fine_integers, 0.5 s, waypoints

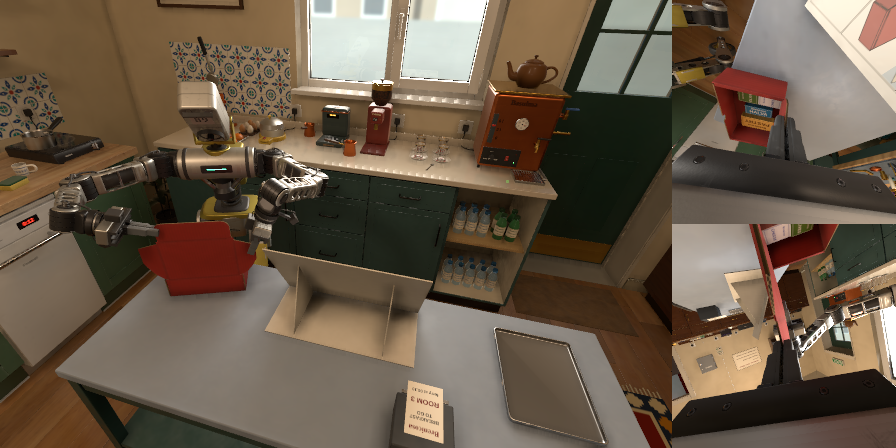R 548 -95 284, -2 97 -26, -100 0 6, 2. L 544 155 197, -3 -39 -92, 100 -1 -3, 2. Base. Camera 1352 276 800, -83 13 -54, 14 99 3
54782,-9457,28434,-13748,14420,11259,191,54378,15525,19747,20123,20085,-4444,224,0,0,0

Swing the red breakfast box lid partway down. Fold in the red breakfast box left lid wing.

51891,-9161,26983,-15829,7920,4020,0,54362,15327,19229,20202,20113,-4511,0,-5,2,0
